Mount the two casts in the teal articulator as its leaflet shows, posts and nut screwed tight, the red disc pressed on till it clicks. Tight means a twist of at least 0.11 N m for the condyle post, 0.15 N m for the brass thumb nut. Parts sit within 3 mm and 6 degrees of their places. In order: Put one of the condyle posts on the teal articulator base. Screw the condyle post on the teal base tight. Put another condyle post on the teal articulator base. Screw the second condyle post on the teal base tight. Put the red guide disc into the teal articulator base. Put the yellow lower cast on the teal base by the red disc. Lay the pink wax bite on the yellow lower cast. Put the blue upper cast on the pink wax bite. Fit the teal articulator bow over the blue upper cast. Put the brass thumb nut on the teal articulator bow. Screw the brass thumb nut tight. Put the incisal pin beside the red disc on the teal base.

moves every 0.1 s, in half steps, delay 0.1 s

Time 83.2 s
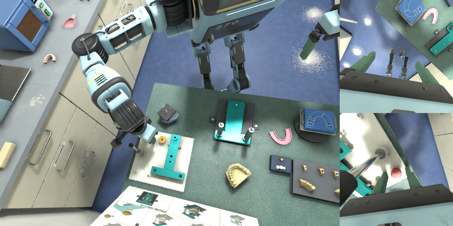C565 R450682306499600501416499554048e409631371 L591633350500600499403500475110e655598387

R500500500500500500460
R500500500500500500472
hold
hold
R500488500
R503474502
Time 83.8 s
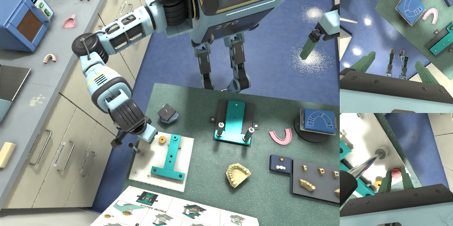C565 R450682306499600501416499554027e409631371 L591633349500600499403500475110e655598387

R518454505e504484493
R537442511e508482486
R566446521e513484477
R591464530e520488468
R605480533e527486460
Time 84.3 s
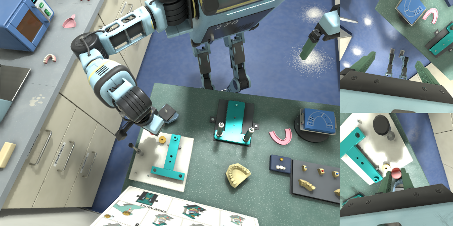C565 R463669310499600500416499554027e412627366 L591633350500600499403500475110e655598387

R609496535e531488456
R610504536e539490451
R610506536e545490447
R610504536e553490445
R610504536e564490442
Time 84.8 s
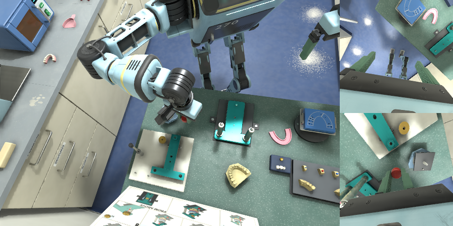C565 R489669319498600500416499554027e421624356 L591633349500600499403500475110e655598387

R610506536e571488441
R609506535e578486445
R611506534e586488447
R607508534e591492452
R595516530e583498462
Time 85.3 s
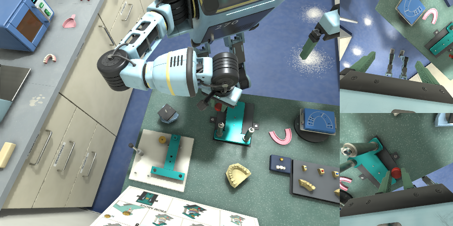C565 R522671329498600500416498554027e446621338 L591633349500600499403500475110e655598387

R576522524
R547526515
R521524507
R505516503
hold
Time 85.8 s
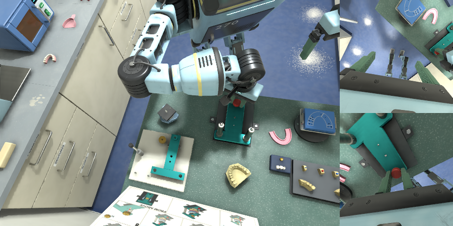C565 R533676333499600500416499554027e457622334 L591633349500600499403500475110e655598387

hold
hold
R500502500
R499506497
R499508497
R501508498
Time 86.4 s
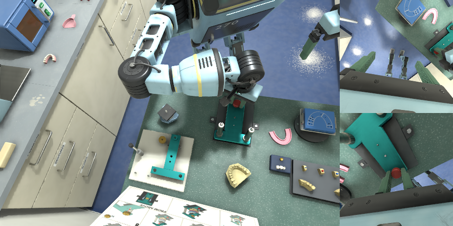C565 R533678333499600500416499554027e457623334 L591633349500600499403500475110e655598387

R500508500
R500508500
R500508500
R500508500
R500506500
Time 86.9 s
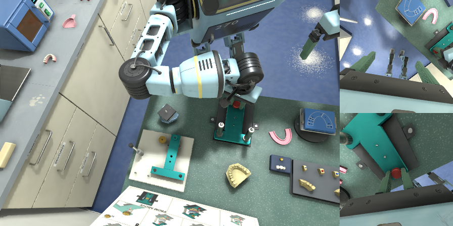C565 R533680333499600500416499554027e457624333 L591633350500600499403500475110e655598387

R500510500
R500512500
R500516500
hold
R501500498
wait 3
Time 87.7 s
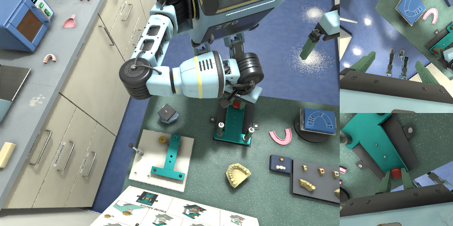C565 R533680333499600500416499554027e457625333 L591633349500600499403500475110e655598387

hold
hold
R500498500
R500496500
hold
hold
hold
R500500500
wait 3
R500500500500500500520
hold
hold
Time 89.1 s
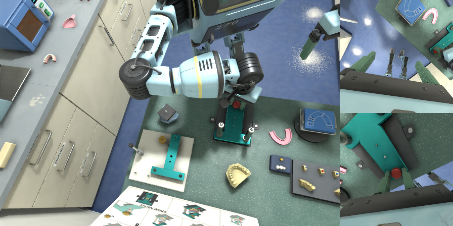C565 R533680333499600500416499554038e457625333 L591633349500600499403500475110e655598387

hold
hold
hold
R500484500
R500464500
R501436498
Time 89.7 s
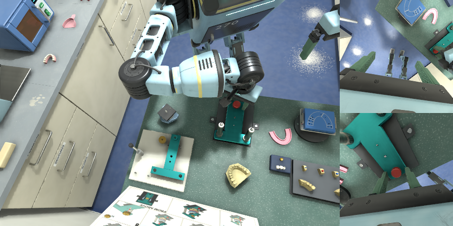C565 R533677333499600500416499554047e457624333 L591633349500600499403500475110e655598387

R498414495
R498396478
R494396458500494500514e504450509
R492418424500468500500
R488448397499442502524
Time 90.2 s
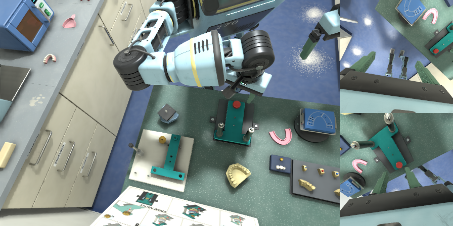C565 R532651323499600500411500545060e458612335 L591633350500600499403500475110e655598387

R487478388499430502500
R487500388500426500511
R487510388498426499500e528510490
R489512388497428501500e536502493
R489516388497432501511
